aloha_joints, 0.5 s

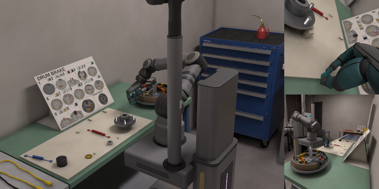R joints 98 58 76 101 -21 59 -78, 407 -191 937, 0 1 -100, 57 82 1, 2, tips 13 29 105, 13 51 106, 6 37 55. Torso joints 548. Base. Camera -655 1144 1689, 55 -74 -38, -81 -59 -3
[1.717, 1.009, 1.331, 1.771, -0.368, 1.022, -1.353, 0.03, 0.013, 0.029, 0.105, 0.013, 0.051, 0.106, 0.006, 0.037, 0.055, 0.548, 0.000, 0.000, 0.000]

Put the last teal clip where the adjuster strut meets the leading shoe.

[1.570, 1.087, 1.213, 1.273, -0.377, 1.138, -1.253, 0.00, 0.013, 0.037, 0.103, 0.014, 0.044, 0.103, 0.006, 0.037, 0.055, 0.548, 0.000, 0.000, 0.000]
